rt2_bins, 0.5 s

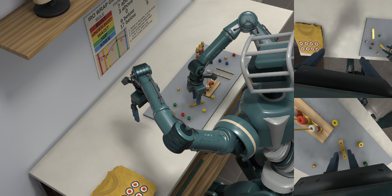R 404 2 857, 1 0 -100, -90 44 -1, 28. L 390 342 1087, 0 0 -100, 0 -100 0, 110. Base. Camera -439 1055 2289, 52 -46 -72, -73 -68 -10

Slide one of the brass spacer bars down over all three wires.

0 128 128 108 128 128 128 191 128 128 128 128 128 128 0 128 128 128
